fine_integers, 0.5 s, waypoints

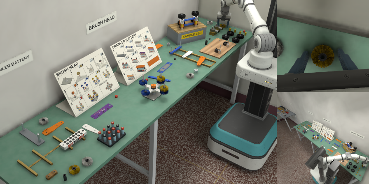R -486 -529 14, -19 -6 -98, -29 96 0, 69. Base. Camera 2123 560 1239, -65 -50 -58, -61 79 0
-48617,-52886,1440,4368,-29110,448,6911,0,0,0

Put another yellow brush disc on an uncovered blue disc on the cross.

-48639,-52893,1401,4371,-29115,448,4811,-3,5,6
